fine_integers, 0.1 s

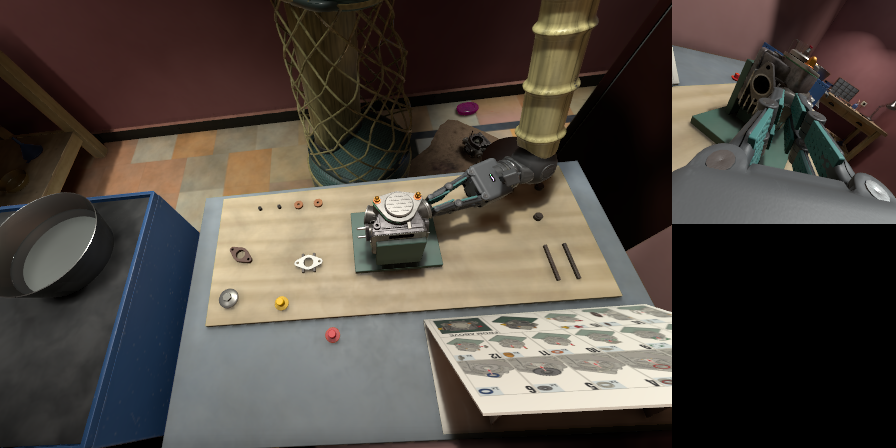R 663 -492 103, -43 -90 0, -87 41 26, 12. Camera 785 -843 670, -39 29 -87, 74 67 -10
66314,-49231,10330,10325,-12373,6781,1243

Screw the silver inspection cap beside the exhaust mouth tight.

66333,-49254,10298,10347,-12386,6772,2459
